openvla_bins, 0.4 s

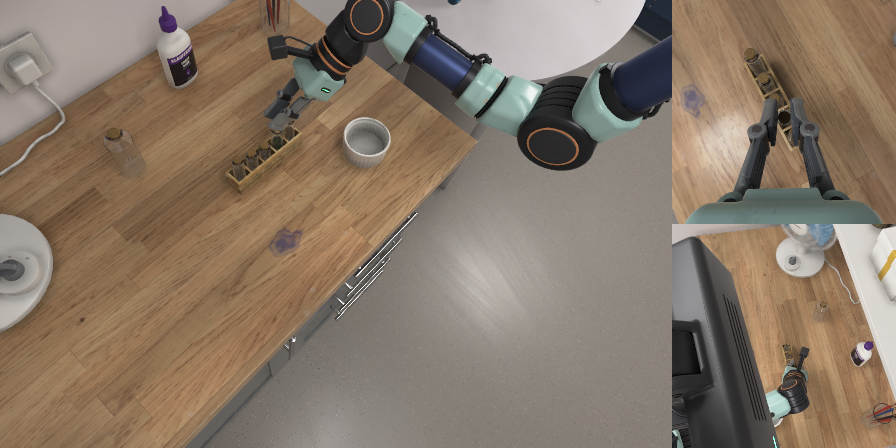R -101 -183 794, -67 51 55, -35 -86 37, 14. Base. Camera 771, 10 -41 -91

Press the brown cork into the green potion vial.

126 131 134 128 128 128 31 128 128 128
